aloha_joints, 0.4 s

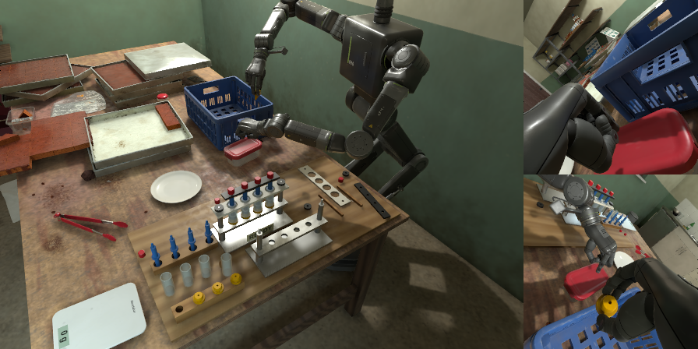R joints 119 65 -131 118 100 -23 -11, 438 -199 247, 11 14 -98, 59 79 17, 27, tips 15 26 124, 24 68 125, 6 68 125, -10 43 57, -22 42 52. L joints 41 18 -51 81 59 -33 -21, 552 -47 117, 27 -37 -89, -51 73 -45, 0, tips 23 -46 82, 17 -52 126, 6 -43 77, -10 -40 67, -22 -38 61. Torso joints 291. Base. Camera 885 1133 886, -26 -74 -62, -94 33 1
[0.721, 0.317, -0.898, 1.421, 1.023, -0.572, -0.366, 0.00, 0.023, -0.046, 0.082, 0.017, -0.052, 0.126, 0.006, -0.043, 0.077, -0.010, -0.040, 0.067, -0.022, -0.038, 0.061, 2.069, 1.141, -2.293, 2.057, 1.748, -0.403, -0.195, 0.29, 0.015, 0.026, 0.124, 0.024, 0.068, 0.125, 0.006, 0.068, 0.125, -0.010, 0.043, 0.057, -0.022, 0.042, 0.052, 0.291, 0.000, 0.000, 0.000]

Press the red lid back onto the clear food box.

[0.707, 0.287, -0.927, 1.327, 1.084, -0.500, -0.463, 0.00, 0.021, -0.044, 0.081, 0.017, -0.048, 0.125, 0.006, -0.044, 0.075, -0.010, -0.040, 0.066, -0.022, -0.038, 0.060, 2.069, 1.141, -2.293, 2.057, 1.748, -0.404, -0.194, 0.13, 0.015, 0.033, 0.123, 0.024, 0.065, 0.124, 0.006, 0.065, 0.124, -0.010, 0.042, 0.058, -0.022, 0.041, 0.053, 0.291, 0.000, 0.000, 0.000]
